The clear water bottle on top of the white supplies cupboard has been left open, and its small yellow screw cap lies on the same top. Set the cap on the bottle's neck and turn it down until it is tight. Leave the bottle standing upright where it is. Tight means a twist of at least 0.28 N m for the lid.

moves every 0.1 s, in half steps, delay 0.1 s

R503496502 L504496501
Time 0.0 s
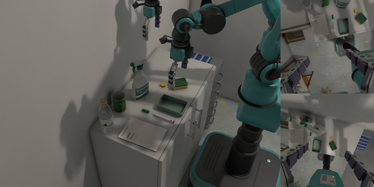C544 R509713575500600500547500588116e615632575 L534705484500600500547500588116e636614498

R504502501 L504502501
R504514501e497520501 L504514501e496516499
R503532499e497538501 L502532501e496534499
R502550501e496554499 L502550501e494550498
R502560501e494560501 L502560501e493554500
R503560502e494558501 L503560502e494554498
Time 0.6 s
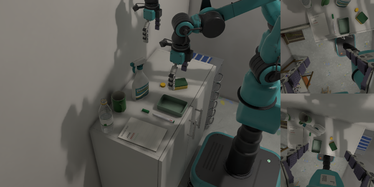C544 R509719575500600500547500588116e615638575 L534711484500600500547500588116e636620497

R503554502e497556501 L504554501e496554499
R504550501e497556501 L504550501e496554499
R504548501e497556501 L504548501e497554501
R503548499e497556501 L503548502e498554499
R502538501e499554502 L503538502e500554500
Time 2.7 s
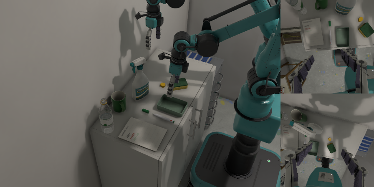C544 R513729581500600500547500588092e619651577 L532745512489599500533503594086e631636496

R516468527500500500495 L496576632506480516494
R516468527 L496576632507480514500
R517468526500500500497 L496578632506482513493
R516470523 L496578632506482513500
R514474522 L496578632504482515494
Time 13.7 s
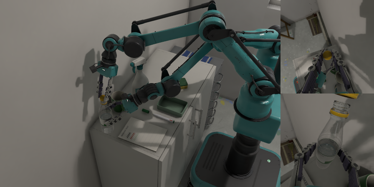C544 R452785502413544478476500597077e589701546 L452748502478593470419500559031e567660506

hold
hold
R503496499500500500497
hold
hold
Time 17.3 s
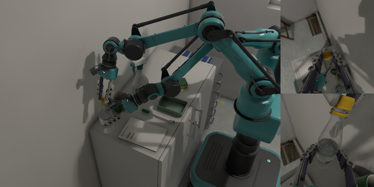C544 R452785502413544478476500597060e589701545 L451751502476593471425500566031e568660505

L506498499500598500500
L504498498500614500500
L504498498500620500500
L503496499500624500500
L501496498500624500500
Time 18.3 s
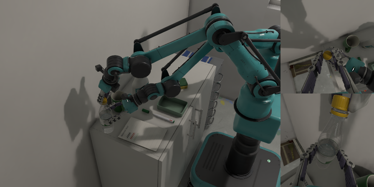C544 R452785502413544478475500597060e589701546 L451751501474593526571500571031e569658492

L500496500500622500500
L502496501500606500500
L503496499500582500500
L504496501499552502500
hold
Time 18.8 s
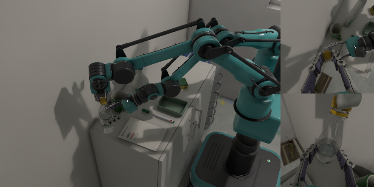C544 R452785502413544478476500597060e589701546 L451751501497593537600500509031e558670489

hold
hold
L503496499500500500500
hold
hold
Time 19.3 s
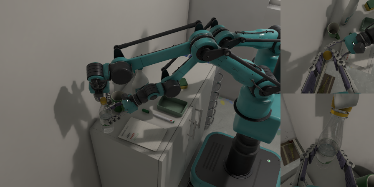C544 R452785502413544478476500597060e589701546 L451751501498593537600500505031e557671489

L502496501500500500511
hold
hold
hold
L504496501499488502500
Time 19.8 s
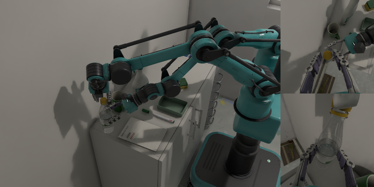C544 R452785502413544478476500597060e589701546 L451752501498593537600500505042e557671489

L504496501499468502500
L504496501500440500500
L506494502500410500500
L506494502500386500500
L505494503499374502500
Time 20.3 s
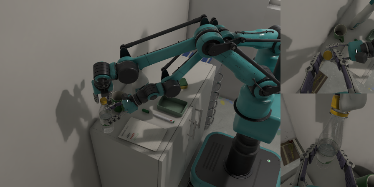C544 R452785502413544478476500597060e589701546 L451752501482593532588500548042e565662490

L505496503499370502500
L505496503502368501500
L503496502502368501500
L503494502502368501500
L502494504499368502500
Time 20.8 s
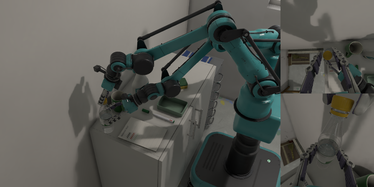C544 R452785502413544478476500597060e589701546 L452752501463593505515500599042e574654497

L502494504499368502500
L502494504499372502500
L502494501499378502500
L502494501499398502500
L503496502499422502500
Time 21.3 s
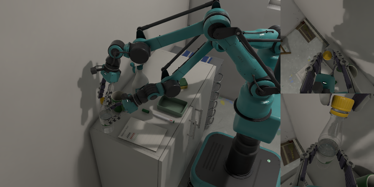C544 R452785502413544478476500597060e589701545 L451751502472593475434500575042e569658504

L503496502499450502460
L504496501500474500460
L504496501500490500460
hold
L502496501500500500468
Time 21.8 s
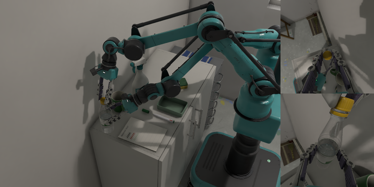C544 R452785502413544478476500597060e589701545 L452752502478593469419500559031e566661506

L502496501
L502496501500512500500
L503496499502534501500
L504496501502566501500
L506498499500598500500
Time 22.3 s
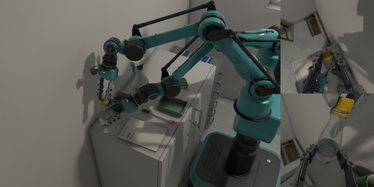C544 R452785502413544478476500597060e589701546 L451752502474593473429500571031e568659505

L504498498500622500500
L503498499500634500500
L501498498500638500500
L501498498500640500500
L501498498500642500500
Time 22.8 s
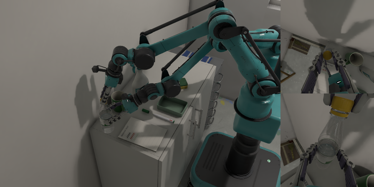C544 R452785502413544478475500597061e589701546 L452752501463593508522501597031e574654497

L501498498500642500500
L501496498500642500500
L500496500500642500500
L502496501500628500500
L502496501500602500500
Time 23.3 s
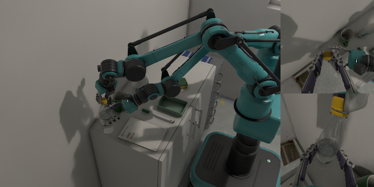C544 R452785502413544478475500597060e589701546 L451752501483593533590500544031e564663490

L503496502500572500500
L504496501500544500500
L504496501500528500500
L504496501500520500500
L503496499500516500500
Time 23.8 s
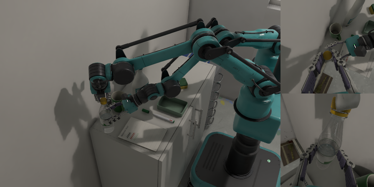C544 R452785502413544479476500597061e589701545 L451752501496593537599500511031e558670489

L502496501499512502500
L502496501499508502500
hold
hold
hold
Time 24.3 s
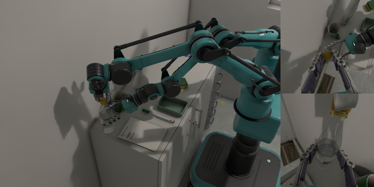C544 R452785502413544478476500597061e589701545 L451752501498593538600500506031e557671489

R504496501500500500497
hold
hold
hold
L503496499500504500500
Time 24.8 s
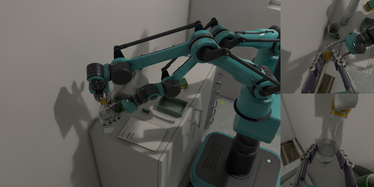C544 R452785502413544479476500597059e589701545 L451752501498593537600500505031e557671489

R502496501 L503496499500510500500
L503496499499516502500
R502496501500498500500 L502496501499518502500
L503496502497516501500
hold
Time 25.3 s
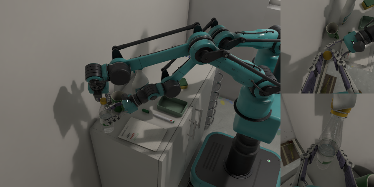C544 R452785502413544478476500597059e589701545 L451752501501593537600500496031e556673489

hold
L503496499500504500500
hold
hold
hold
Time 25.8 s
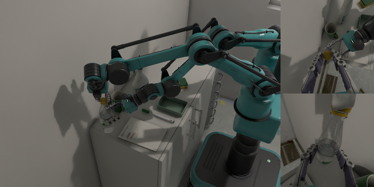C544 R452785502413544478476500597059e589701545 L451752501502593538600500495031e555674489

R504496501500500500496
hold
hold
hold
hold
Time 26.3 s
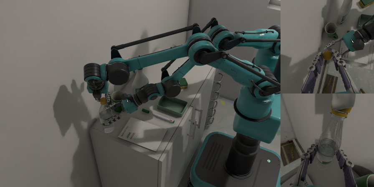C544 R452785502413544478476500597057e589701545 L451752501502593538600500494031e555674489

hold
R503496502500498500494
hold
hold
hold
hold
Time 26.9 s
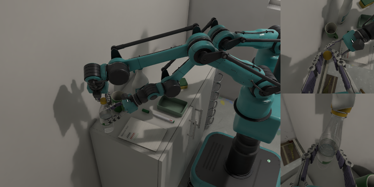C544 R452785502413544478476500597055e589701546 L451752501502593538600500495031e555674489

hold
L503496499499506502500
L503496499499510502500
R503496499 L503496499499514502500
R503496499 L503496499497516501500
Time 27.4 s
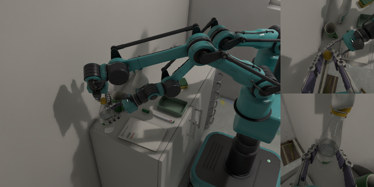C544 R452785502413544479476500597055e589701545 L451752501504593538600500490031e555674489

hold
L502496501499508502500
hold
hold
hold
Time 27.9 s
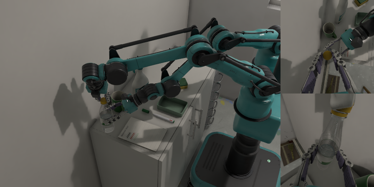C544 R452785502413544478476500597055e589701545 L451752501505593537599500487031e554676489

L502496501499510502500
L502496501499516502500
L502496501499516502500
hold
hold
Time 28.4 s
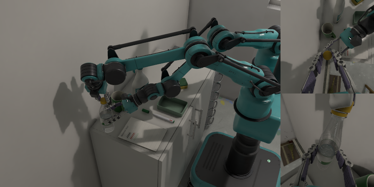C544 R452785502413544479476500597054e589701545 L451752501508593537598500481031e552678489

L503496499
hold
R504496501500498500500
hold
hold
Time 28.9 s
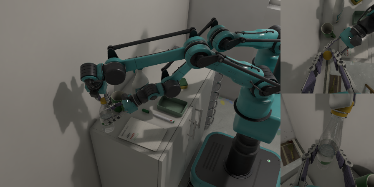C544 R452785502413544479476500597054e589701545 L451752501508593537598500480031e552678489

hold
R504496501500498500527 L503496499499502502523
hold
hold
hold
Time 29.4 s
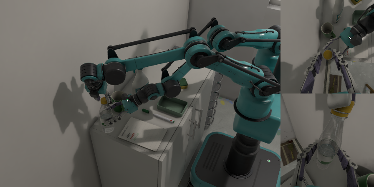C544 R452785502413544478476500597082e589701545 L451752501508593537598500479055e553678489

hold
hold
R511492502 L502486501
R526484508 L501470498
R550472512500500500503 L501446496500500500511
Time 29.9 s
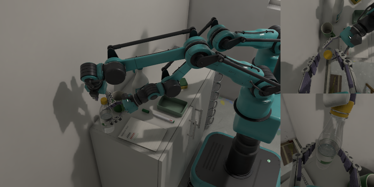C544 R453784502413544478476500597081e589699546 L451751501508593537598500479054e553678489

R574458518 L501420491
R589450521500500500505 L502404487500500500522
R597448524 L501396484
R587454522 L501408484500500500511
R567464518 L501428488
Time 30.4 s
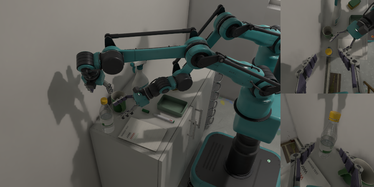C544 R470776506413544478476500597086e596682547 L450733498508593536598500479081e552678488

R543476512 L503454492
L502474497
R511492502 L503488499
hold
hold
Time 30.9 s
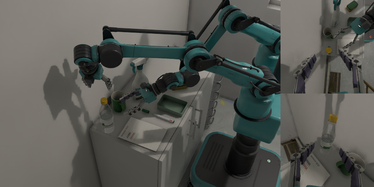C544 R475773507413544478476500597086e599678548 L450728497508593536598500479080e551681487

hold
hold
hold
L506496502
hold
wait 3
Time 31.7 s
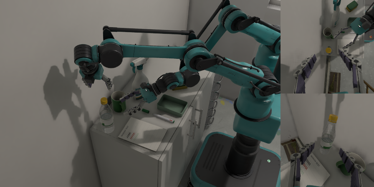C544 R475773507413544478476500597086e599678548 L450728497508593536598500479080e551680487

hold
hold
hold
hold
hold
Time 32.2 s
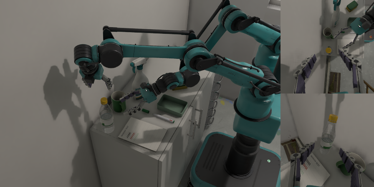C544 R475773507413544478476500597086e599678548 L450728497508593536598500479080e551680487

hold
hold
hold
hold
hold
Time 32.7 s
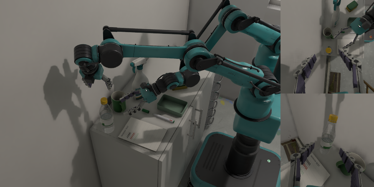C544 R475773507413544478476500597086e599678548 L450728497508593536598500479080e551680487

done
